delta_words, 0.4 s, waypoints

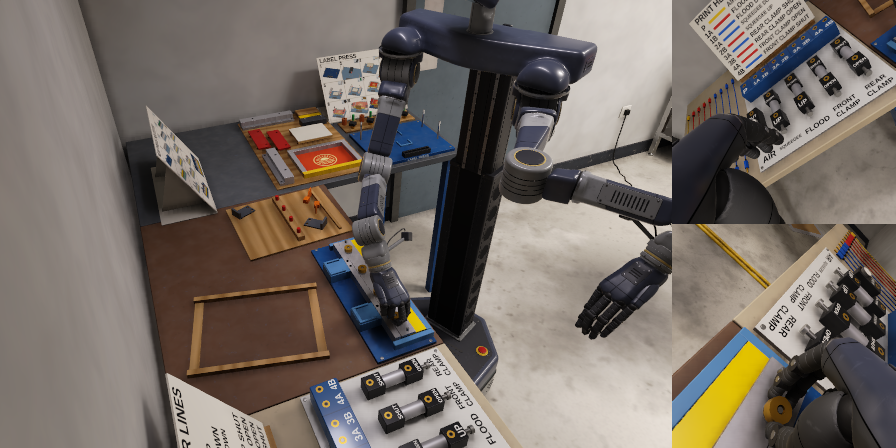R 143 958 880, 0 100 0, 49 0 -87, 16, tips 14 32 124, 25 63 126, 7 63 125, -10 40 61, -21 40 55. L 530 740 676, 0 100 1, 91 0 42, 96, tips 15 12 123, 21 -106 124, 4 -106 125, -13 -107 122, -28 -104 102. Base. Camera 1014, -1 60 80, 100 1 0

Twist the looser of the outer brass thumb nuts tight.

R away 1 cw 17 close 16t507534484i496479491m498483491r500501495l500501497 L right 0 tipaway 0 B500500500
